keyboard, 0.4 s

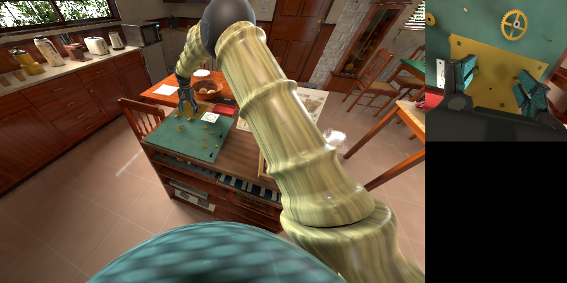R -151 503 765, 1 100 0, -93 1 37, 85. Base. Camera 606, 0 71 70, 100 0 0

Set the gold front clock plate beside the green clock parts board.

> a38 f10 w30 x15
